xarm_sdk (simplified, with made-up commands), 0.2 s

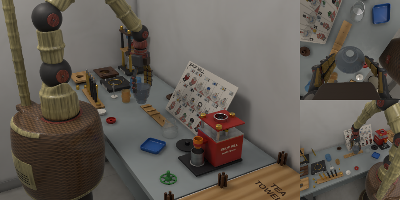R 479 -49 195, 0 1 -100, -99 -15 -1, 98. Camera -686 -1222 907, 65 62 -43, 69 -73 -2
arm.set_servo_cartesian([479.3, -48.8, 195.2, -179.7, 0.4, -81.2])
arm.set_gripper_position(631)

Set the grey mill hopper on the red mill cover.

arm.set_servo_cartesian([476.1, -98.7, 217.6, -180.0, 0.0, -74.2])
arm.set_gripper_position(569)
